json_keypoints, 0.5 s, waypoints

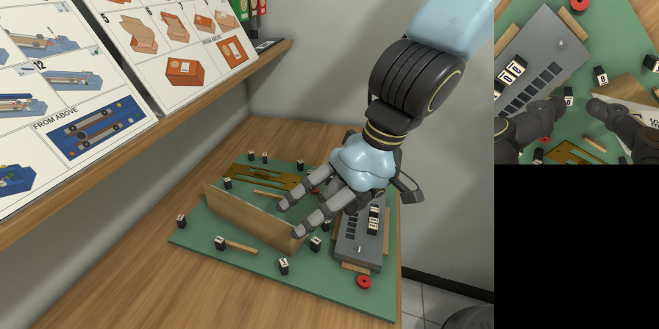R 703 166 121, 22 -5 -97, 72 69 13, 21, tips 0 -23 175, 30 121 161, 0 21 178, -30 123 159. Camera 696 590 511, 37 -74 -56, -91 -40 -8
{"arm": {"points": [676.9, 171.7, 237.9, 688.5, 151.9, 118.4, 717.7, 179.8, 123.6], "thumb": [0.0, -23.2, 175.5], "index": [30.3, 120.8, 160.6], "middle": [0.0, 20.8, 177.8], "ring": [-30.3, 122.7, 158.6]}}

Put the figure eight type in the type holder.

{"arm": {"points": [713.0, 201.9, 201.0, 734.2, 176.3, 83.9, 749.3, 214.2, 85.5], "thumb": [0.0, -23.4, 175.4], "index": [30.3, 124.5, 157.5], "middle": [0.0, 20.9, 177.8], "ring": [-30.3, 123.8, 157.5]}}
